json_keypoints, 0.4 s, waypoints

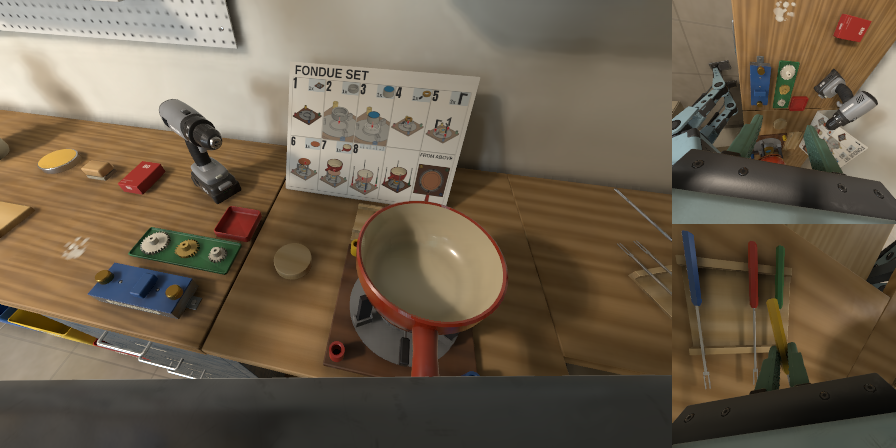R 395 -645 91, -18 16 -97, -41 88 22, 12. L 409 504 333, 20 -42 -88, 92 -23 32, 58. Base. Camera 154 -1 494, 63 0 -77, -1 -100 0
{"right": {"points": [416.2, -664.6, 207.6, 401.2, -659.6, 87.6, 388.0, -631.2, 94.7]}, "left": {"points": [385.7, 554.6, 438.8, 445.3, 494.7, 345.1, 373.5, 513.0, 320.3]}, "base": [0.0, 0.0, 0.000]}

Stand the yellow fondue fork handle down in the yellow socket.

{"right": {"points": [451.9, -563.8, 219.4, 442.9, -520.3, 107.5, 429.6, -507.5, 115.3]}, "left": {"points": [385.8, 554.7, 438.8, 445.4, 494.8, 345.1, 373.5, 513.1, 320.3]}, "base": [0.0, 0.1, 0.000]}
